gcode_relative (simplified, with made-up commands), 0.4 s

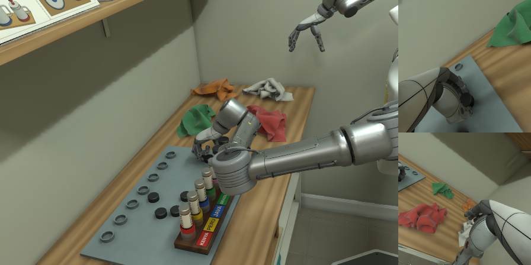R 471 -400 1102, 0 0 -100, 100 0 0, 104, tips 9 -10 133, 25 112 135, 7 113 135, -11 113 131. L 696 82 828, 0 0 -100, -97 -23 0, 30, tips 15 -29 133, 26 -74 135, 6 -75 135, -11 -44 67. Base. Camera 64 1085 1602, 48 -73 -49, -86 -49 -12

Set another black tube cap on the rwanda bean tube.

T2 G91 G1 X-4.8 Y24.6 Z52.0 A0.0 B0.0 C-0.3 S14.8
T2 M100 (thumb) -2.4 15.0 7.6
T2 M100 (index) 1.4 -7.6 2.8
T2 M100 (middle) 0.3 -7.3 3.2
T2 M100 (ring) 0.0 -1.2 -3.8
